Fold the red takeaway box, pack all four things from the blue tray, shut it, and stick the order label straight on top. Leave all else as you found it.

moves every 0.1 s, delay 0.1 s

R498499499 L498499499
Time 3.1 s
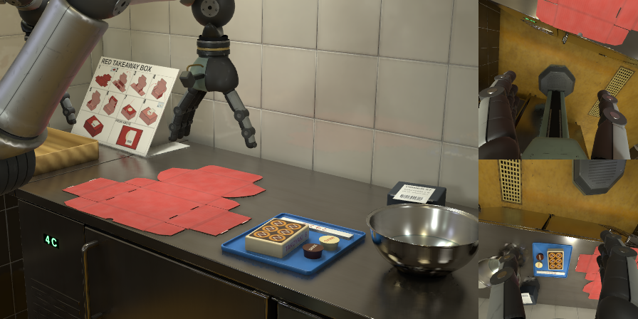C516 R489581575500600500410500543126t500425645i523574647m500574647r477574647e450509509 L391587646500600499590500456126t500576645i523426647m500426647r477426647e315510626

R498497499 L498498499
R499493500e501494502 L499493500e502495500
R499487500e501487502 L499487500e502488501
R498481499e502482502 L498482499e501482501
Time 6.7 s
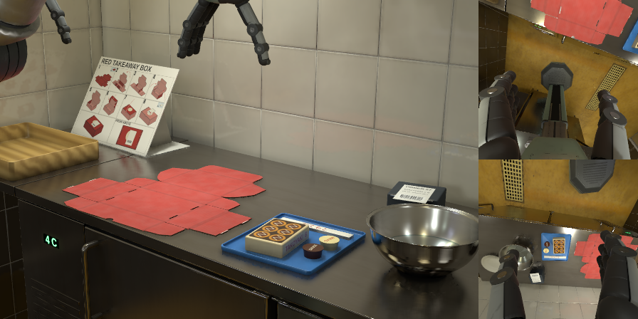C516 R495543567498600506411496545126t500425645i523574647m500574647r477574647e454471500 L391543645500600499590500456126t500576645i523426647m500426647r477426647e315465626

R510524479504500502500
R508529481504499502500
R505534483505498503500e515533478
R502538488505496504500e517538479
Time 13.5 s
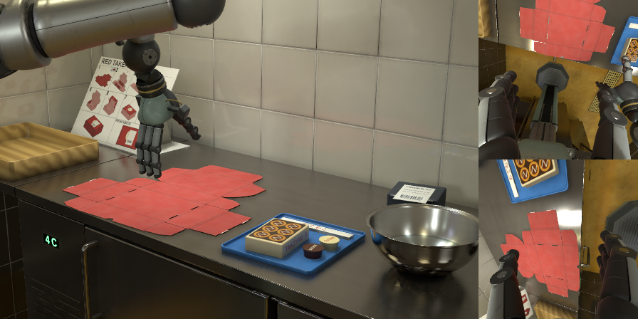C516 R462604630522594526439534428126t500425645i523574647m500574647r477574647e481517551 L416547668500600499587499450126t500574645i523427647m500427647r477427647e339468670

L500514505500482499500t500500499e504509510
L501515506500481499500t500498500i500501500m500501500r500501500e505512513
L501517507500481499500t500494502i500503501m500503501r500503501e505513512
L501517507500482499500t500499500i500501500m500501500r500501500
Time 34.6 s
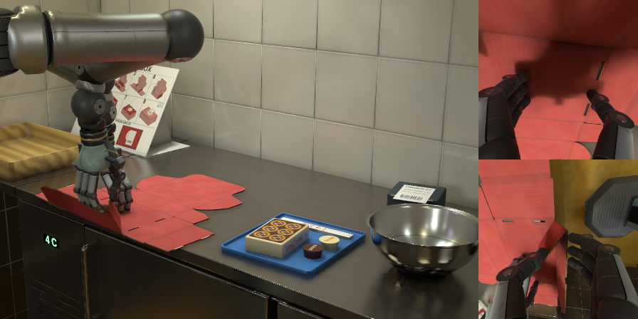C516 R421636642506599515436515425033t500473644i523525646m500524646r477523647e471537592 L416651681501600499425502566096t500557645i523445647m500443647r477445647e351546697

R510486495504503503500m500504500
R513488496503508506500t500498500m500503500r500504500
R517490497502513509500t500497500i500504500m500504500r500504500 Lm500502500
R521491498501515511500i500502500e513498465 Lt500501500
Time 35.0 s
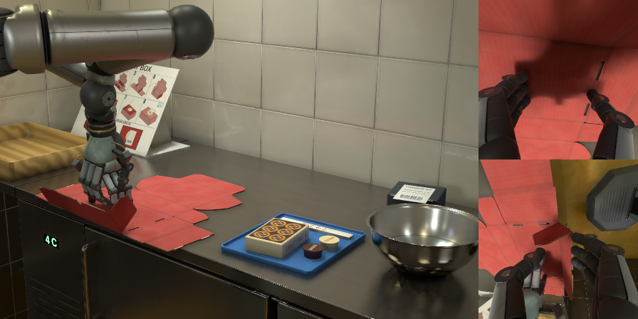C516 R426630640501598519429514431041t500470645i523530646m500528647r477529647e476534582 L416651681501600499425502566095t500557645i523445647m500444647r477445647e351546697

R524491499501516511500t500497500i500502500m500503500r500503500e511498464 Le507504495
R528491501502516511500t500497500i500502500m500503500r500503500e509500464
R529493502502516511500t500497500i500503500m500503500r500503500 Lr500494500
R530493503502516511500t500496500i500503500m500503500r500503500
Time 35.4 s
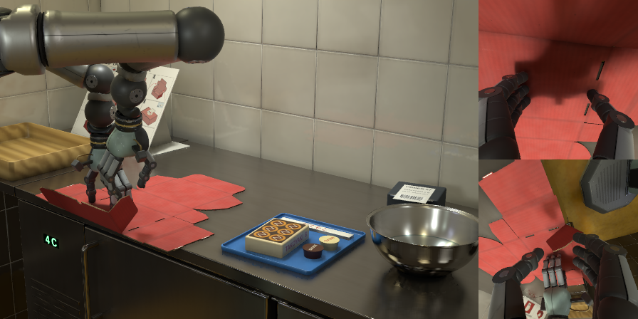C516 R437626640490597523413502451047t500467645i523532646m500532647r477532647e481534566 L416651681501600499425502566095t500557645i523445647m500445647r477445647e351545697

R530495503501516511500i500503500m500503500r500503500 Lr500494499
R529496504501516511500t500496500i500503500m500504500r500504500
R525497505501515511500i500503500r500503500 Lr500493499
R523499506500515511500t500496500i500503500m500503500r500503500 Li500498500m500501500r500498500
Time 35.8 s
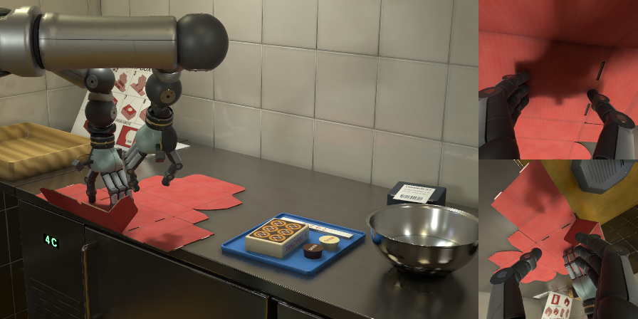C516 R450624642480594528404488473054t500463645i523535646m500535647r477536647e483536554 L416652681501600498425502566095t500558645i523445646m500445646r477441646e352545697

R521500507499515511500i500503500m500503500 Lr500503500
R520501507498515512500t500497500i500503500r500503500 Li500497500r500505500
R519502507497515512500t500497500i500503500m500503500r500503500 Lt500499500
R518504508496515512500 Lm500500501r500503501
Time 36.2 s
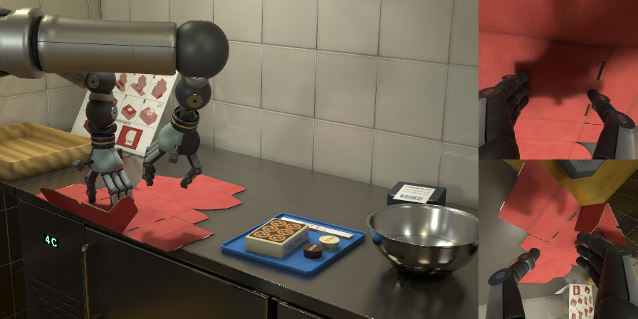C516 R459624645470590531405470495060t500460645i523538646m500538646r477538647e483538550 L416652681501600498425502566095t500558645i523445646m500445646r477443646e352545697

R518505509496515512500t500497500i500503500m500503500r500503500
R518506509496514512500i500502500m500502500r500502500 Li500496501r500502501
R518507509497514511500t500497500i500502500m500502500r500502500
R517508510497515511500t500498500 Lt500498501m500500501r500503501
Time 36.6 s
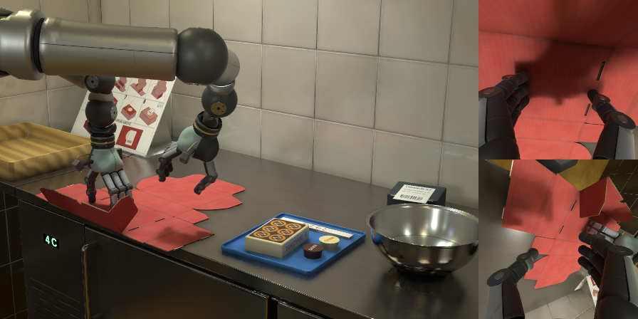C516 R468627649461586533413454518065t500458645i523541646m500541646r477541647e482541553 L416652681501600498425502566095t500558645i523445646m500445646r477443646e352545697

R516510511496515512500t500498500i500502500m500502500r500502500
R516511511496515512500m500502500r500502500 Lm500499501
R515512512497514512500t500498500i500503500m500503500r500503500 Li500496500m500499500
R514513512497515512500t500498500m500502500 Lr500504501
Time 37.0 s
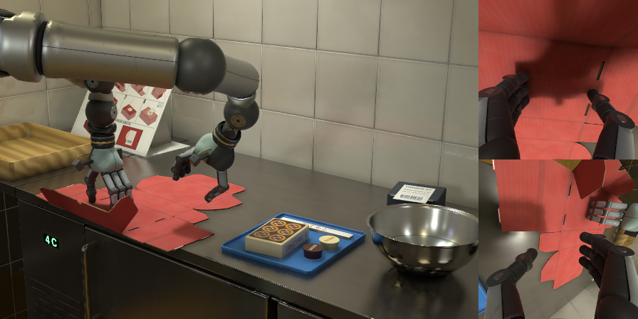C516 R475631653454580538429441539069t500456645i523542646m500543646r477542647e481546558 L416651681501600498425502566095t500558645i523445647m500445647r477443647e352545697

R510510510497511508500
R505505505498506504500 Lr500504500
Li500495499
R499500500
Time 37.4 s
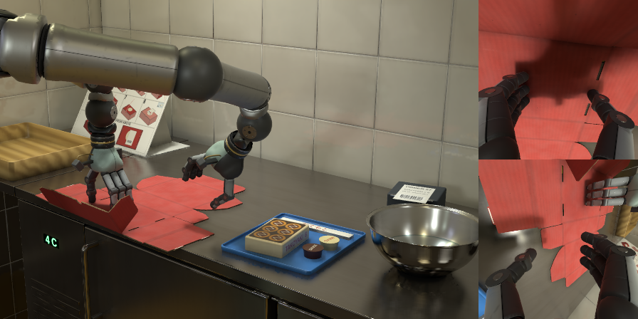C516 R478635657451577541442436550071t500455645i523544646m500544646r477544647e480550564 L416651681501600498425502566095t500558645i523445647m500445647r477444647e352545697

Lt500498501i500495500r500504501
Lm500498501r500504501
Li500502501m500498501
R499500501 Lt500497500i500504500
Lt500496500m500497501
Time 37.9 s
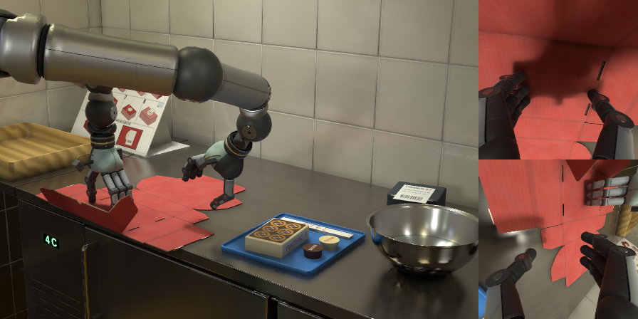C516 R478635657451577541442436550071t500455645i523544646m500544646r477544647e480551564 L416651681501600499425502566095t500558645i523441647m500446646r477445646e352545697

R499500501 Li500504500
Li500503500
hold
R499501501 L498508500i500501500
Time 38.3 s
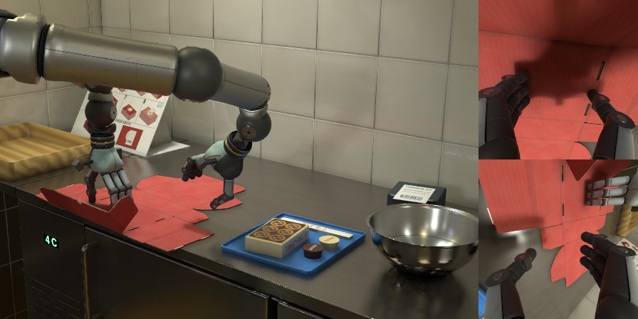C516 R478635657451577541442436550071t500455645i523544646m500544646r477544647e480551564 L416652681501600499425502566095t500558645i523444646m500445647r477444647e351545697

R497506502 L498501500
R494512503 L497493500502500501500i500501500m500499500
R493514503 L495489501504500498500t500497500i500502500m500502500r500501500
R492514503 L490487503507500495500t500494501i500505501m500505500r500501500
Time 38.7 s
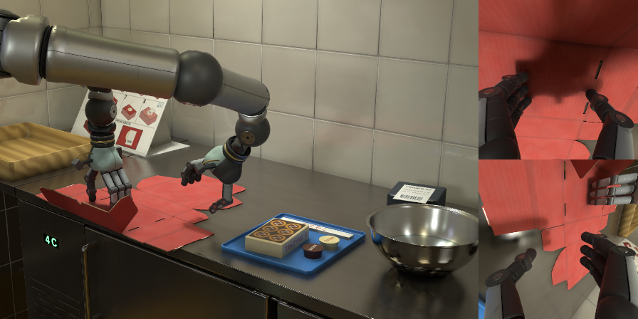C516 R477639658451577541442436550071t500455645i523544646m500544646r477544647e479552565 L416650682501600500425501566093t500555645i523445646m500444647r477447647e351545697

R491514502e496505507 L476490508510501492500t500487500i500508501m500509500r500505500
R491513503 L463493513512502490500t500500499i500503500m500501500r500502500
R494507502 L457496515512502489500t500500499i500502500m500502500r500503500
R497502501 L460498513512502488500t500502500i500501500m500501500
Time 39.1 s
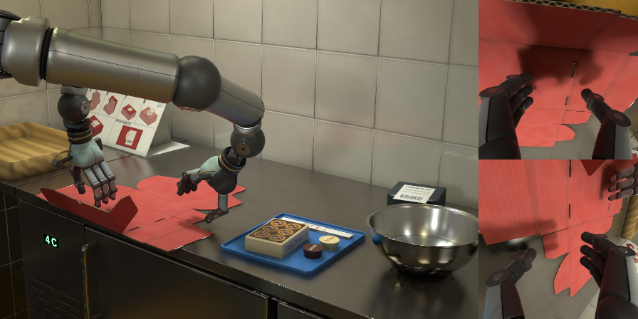C516 R474645659451577541442436550071t500455645i523544646m500544646r477544647e478555566 L405646686514598515426500568081t500549645i523451647m500449647r477450647e339541704

L468503506511501490500t500492500i500506500m500507500r500505500
L476506498508501492500t500501500i500502500m500501500r500502500
L483505494505500495500t500498500m500501500
L487502492503500498500t500502500e496502501
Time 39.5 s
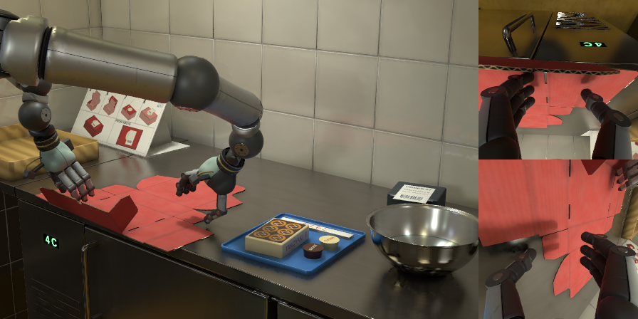C516 R474645659451577541442436550071t500455645i523544646m500544646r477544647e478555567 L392647689527592529427500569077t500548645i523454647m500452647r477453647e322543709

L490500490502500499500
L490499490501500499500
L491500489501500499500
L492499490501500499500
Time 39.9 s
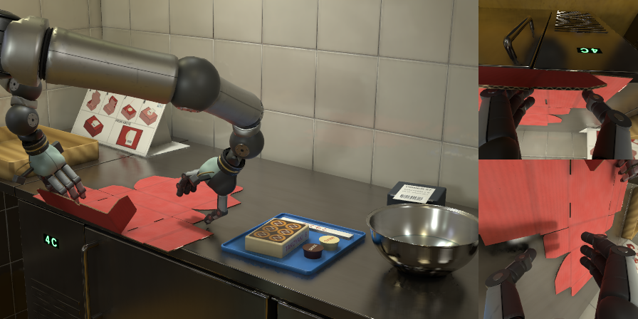C516 R474645659451577541442436550071t500455645i523544646m500544646r477544647e478555567 L388648685529590531427500568079t500549645i523453647m500452647r477453647e321544709

L495499494
hold
L499500499
hold
hold
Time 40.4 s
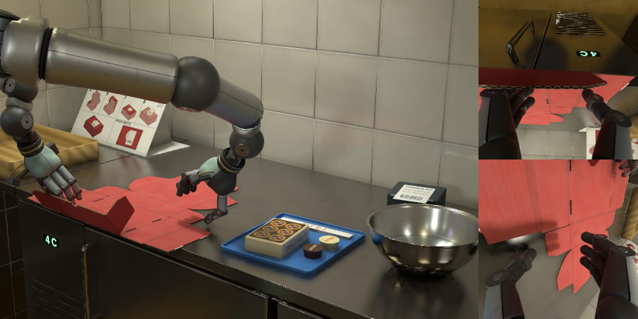C516 R474645659451577541442436550071t500455645i523544646m500544646r477544647e478555567 L386648683530590532427500568079t500549645i523453647m500452647r477453647e321545709

Li500499500
Li500499500
R498499499 Li500499499
R498498498 L498499499
hold
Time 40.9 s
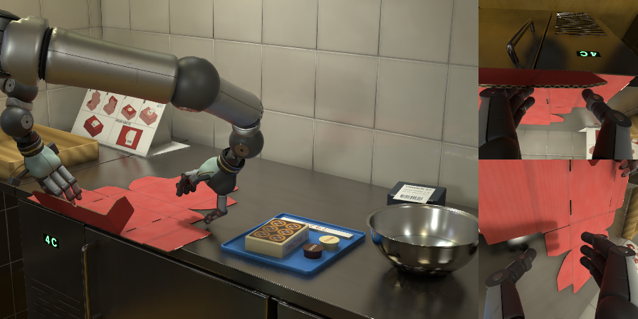C516 R474645659451577541442436550071t500455645i523544646m500544646r477544647e478555567 L386648683530590532427500568079t500549645i523452647m500452647r477453647e321545709

hold
hold
R495500505 L503501502501498500500
R492501509500499500500 L505503503501495500500i500500501
R494501507 L504505502
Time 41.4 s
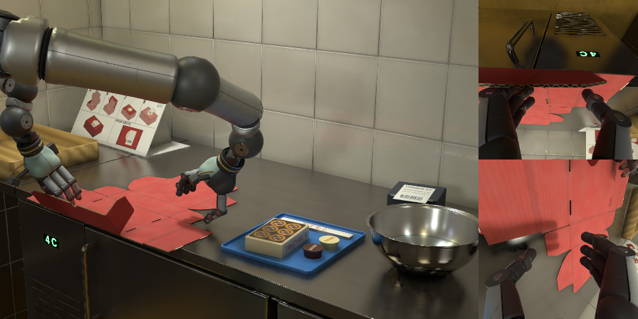C516 R474645660451577541442436550071t500455645i523544646m500544646r477544647e478555567 L387648683529590532426500568079t500549645i523452646m500452647r477453647e322545709

R497500502 L501505502500498500500
L499505500
L499506500i500501500
hold
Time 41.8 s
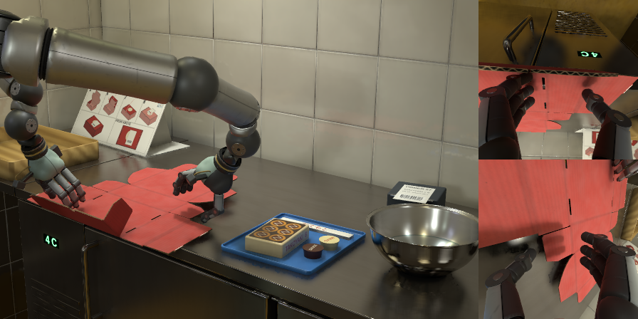C516 R472645662450577541441436549071t500455645i523544646m500544646r477544647e478556569 L388650684528590533424500565079t500549645i523452647m500452647r477453647e324547708

R498499501
R491499507
R483500513
R479500516
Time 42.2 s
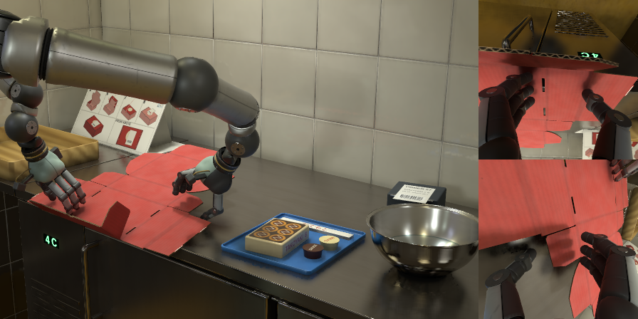C516 R471645663450577541442436549071t500455645i523544646m500544646r477544647e477556570 L388651684528590533424500565079t500549645i523452646m500452647r477453647e324547708

R479500515 L499500500i500501501
R487499510 L500494500
L501487500499500501500t500501500e503489501
L505488500497500502500i500500499
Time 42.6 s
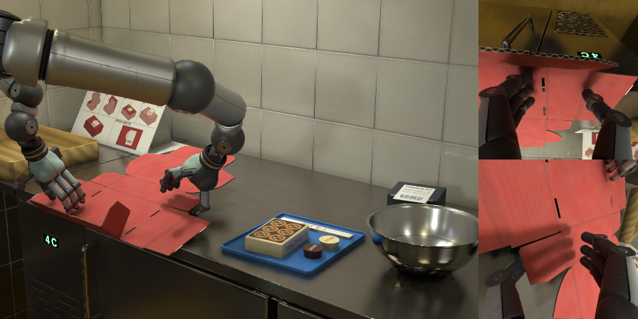C516 R463646669450577541442436550072t500454645i523544646m500544646r477544647e476558573 L388650684528590533424500565079t500549645i523452647m500452647r477453647e324547708

L510493499495500504500t500503500i500498500m500498500r500497500
L525497495492500508500
L540500491489500511500i500498500
L547501491487500512500t500503500i500497500m500497500r500497500
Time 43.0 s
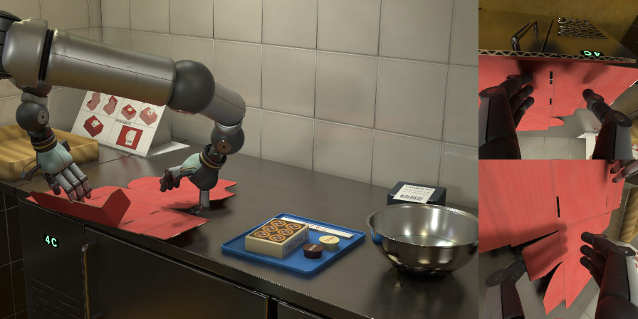C516 R463646669450577541442436550072t500454645i523544646m500544646r477544647e476558573 L394647683522594526424500565081t500550645i523451647m500451647r477451647e329543707

Rt500499501 L546502494487500511500t500502500i500498500m500498500r500499500
L538505503487499510500t500503500i500497500m500497500r500497500e538503481
L527509510488499510500i500497500
L515509509493500506500
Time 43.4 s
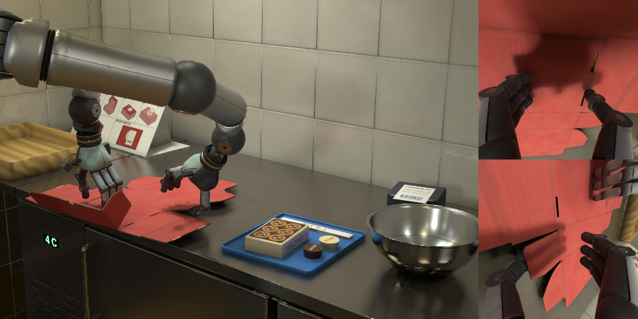C516 R464646669450576541442436550073t500453645i523544646m500544646r477544647e476558573 L413649681505600507424500565086t500553645i523449647m500449647r477449647e347544700

Rt500501500 L504509503
L499509500
L497511500m500499500
Rt500501499 L497512500r500498500
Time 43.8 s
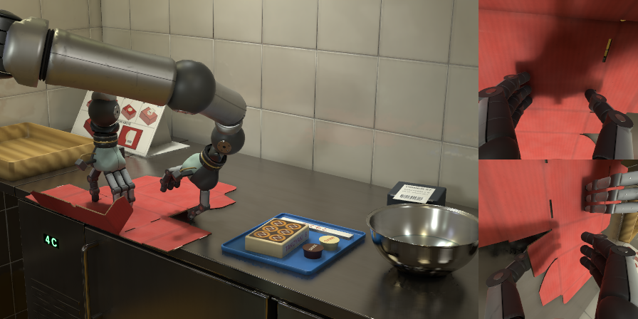C516 R463645669450577541442436549073t500453645i523544646m500544646r477544647e476558573 L417651683501600500424501565088t500554645i523448647m500448647r477448647e352546697

Rt500502499 Lm500498499r500498499
Lm500498500
hold
hold
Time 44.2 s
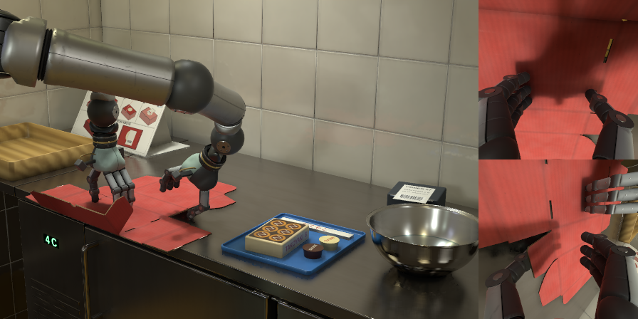C516 R463646669450577541442436549072t500454645i523544646m500544646r477544647e476558573 L417652683501600499424502565088t500554645i523447646m500448646r477448646e352546697

Lm500497500
Lr500500501
R500499501
Li500499501m500497501
R500499501
Lm500496501
Rt500500501 Lr500501500
R498497502499500498500t500501500i500499500
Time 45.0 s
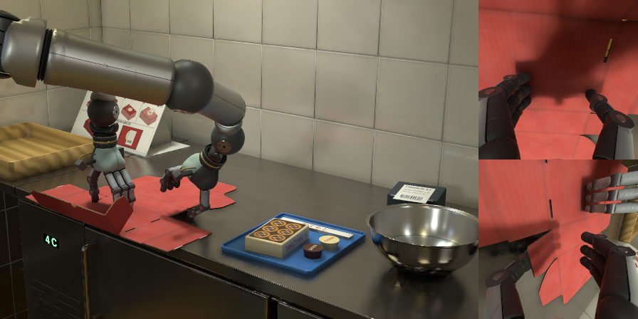C516 R464646669450577541442436550072t500454645i523544646m500544646r477544647e476558574 L417651683501600499424502565089t500555645i523447646m500448646r477446647e352546697

R496494504497500496500t500505500i500498500m500498500r500498500
R494491506496500495500t500512499i500494500m500494500r500495500 Li500498501
R492491508496500495500t500520498i500490500m500490500r500490500
R490491509495500494500 Lm500495500
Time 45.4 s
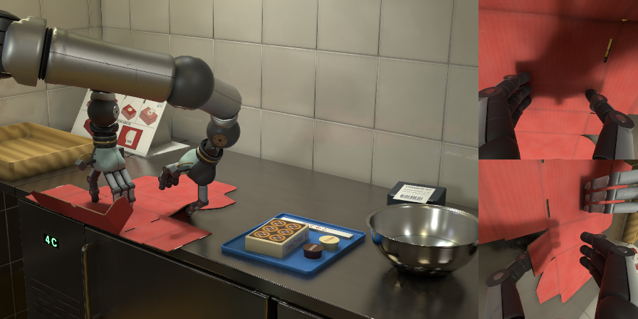C516 R462643670454580539439440552067t500457645i523542646m500542646r477543647e476556575 L417651683501600499424502565089t500555645i523448646m500448646r477447646e352546697

R488491510493499492500t500518497i500492499m500492499r500491499
R487492511493500492500t500506499i500498500m500498500r500498500
R486493512493500492500t500494501i500498500m500498500r500498500
R484496513492500491500t500494502i500498501m500498501r500498501
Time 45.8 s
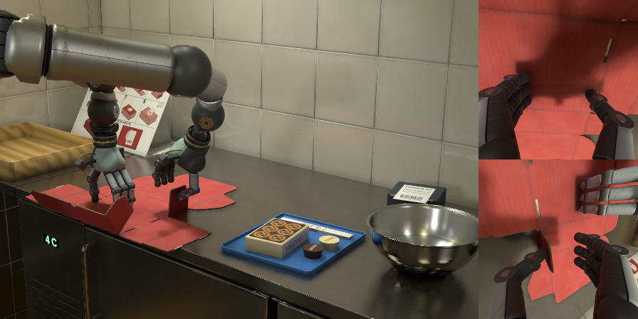C516 R458640675463587531433451556041t500474643i523533646m500533646r477533646e474552582 L417651683501600499424502565089t500554645i523447647m500448646r477447646e352546697

R482500515493500492500t500499501i500500501m500499500r500499500 Li500498501m500495500
R482505515494500493500t500507500i500498500m500498500r500498500
R483509514495500494500 Lt500501500m500494500
R485511512495500495500t500507499
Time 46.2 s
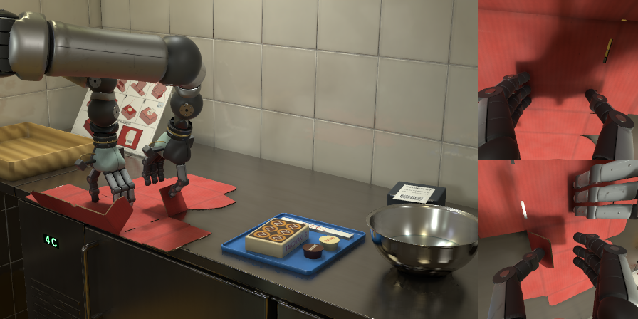C516 R451640680474594522428466560045t500469645i523533647m500532646r477532647e468549594 L417651683501600499424502565089t500554645i523447647m500448646r477447646e352546697

R487513511496500495500t500506499i500498500m500498500r500498500
R489516509496500495500t500505499i500497500m500497500r500497500
R492519506496500495500t500505499i500496499m500496499r500496499
R495514505497500496500t500505499i500496499m500496499r500496499
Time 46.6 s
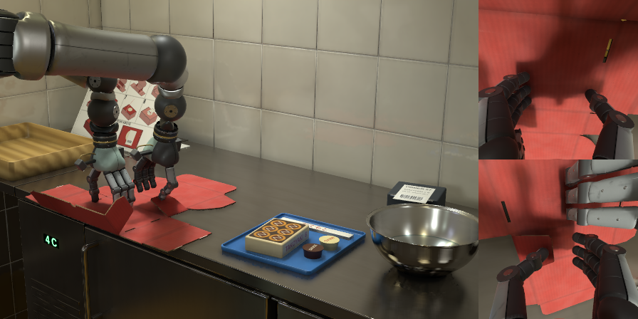C516 R445646685481597516426475562037t500476644i523530646m500530646r477530647e460550604 L417651683501600499424502565089t500554645i523447647m500447647r477447646e352546697

R498507502t500495501i500497500m500497500r500497500
R499495499t500489502i500502501m500502501r500501501 L498511499
R501482497499500499500t500486502r500502501e503486500
R502471497498500497500t500488501 Lt500502500
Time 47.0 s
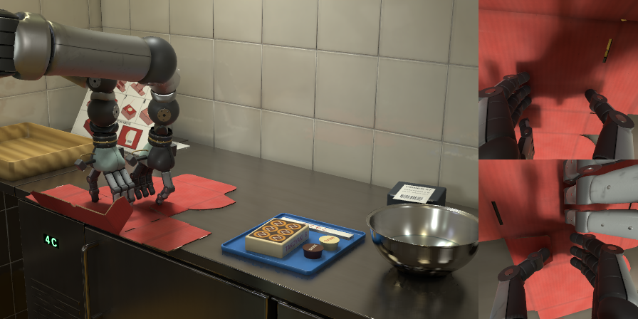C516 R444649686484598513425480563034t500475644i523527646m500527646r477527646e456551608 L417651683501600499424502565089t500554645i523447647m500447647r477447646e352546697

R500469496497500497500t500488501i500504500m500504500r500504500
R498472494497500497500t500497500i500503500m500503500r500503500
R498473494497500496500t500498500i500505500m500505500r500506500e500476505
R499480494497500497500i500504500m500505500r500505500e498478504 L494500500t500499500i500500501m500499500r500501500
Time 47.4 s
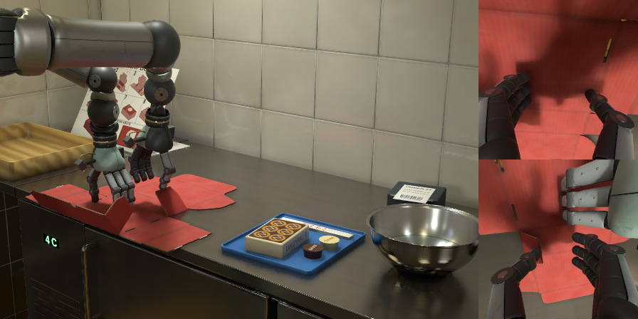C516 R444636684489599509424486563051t500463645i523531647m500531647r477531647e458543607 L417651683501600499424502565089t500554645i523447647m500447647r477447646e352546697

R499489497m500504500 L486480500504499499500t500495500i500502500m500502500r500503500
R495499494499500499500t500498500i500503500m500503500r500503500 L481463501505503497500t500489500i500507500m500508500r500506500
R487504486498500498500t500497500i500504500m500504500r500504500 L477459500503511496500t500482500i500510500m500511501r500509501
R483507481498500498500m500503500r500503500e502500499 L474465498502516497500t500502500i500499500m500501500r500501500
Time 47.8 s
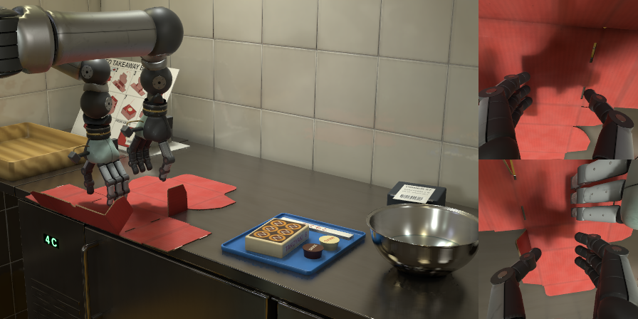C516 R444632683492599506424490564055t500463645i523535647m500536647r477535647e459537608 L413644684503600502425501566085t500551645i523449647m500448647r477450646e346541701

R484509482498500498500t500495500i500505500m500505500r500505500 L473470497501518497500t500504500i500500499m500501500r500499500
R487511485498500498500t500497500i500503500m500502500r500502500 L473473497500519496500t500508500i500500499m500500499r500501500e467479511
R488514487498500498500t500495500i500505500m500505500r500505500 L473476497500518496500t500498500i500505500m500504500r500505500e465481510
R489515489498500498500t500498500i500502500m500502500r500502500 L472480496501518496500t500499500i500502500m500502500r500503500e464488508
